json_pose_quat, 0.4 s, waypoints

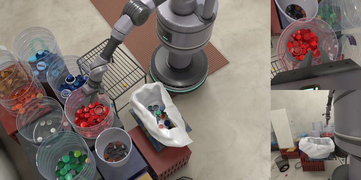R 742 118 663, 44 8 -89, 89 10 45, 29. Camera 875 903 2199, -22 -41 -89, -83 56 -5
{"arm": {"position": [0.742, 0.118, 0.663], "rotation": [0.144, 0.646, 0.727, 0.182], "gripper": 0.029}}

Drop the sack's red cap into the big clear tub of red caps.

{"arm": {"position": [0.749, 0.116, 0.613], "rotation": [0.153, 0.644, 0.726, 0.186], "gripper": 0.027}}
